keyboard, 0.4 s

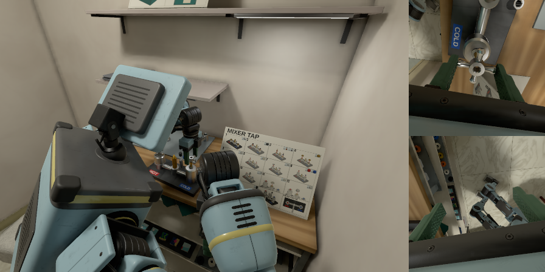R 33 470 313, 0 100 0, -30 0 -95, 110. L -52 530 704, 0 100 0, 49 0 87, 59. Base. Camera 687, 1 51 86, 100 -1 0

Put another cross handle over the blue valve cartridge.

L> a1 f15 w1 x10
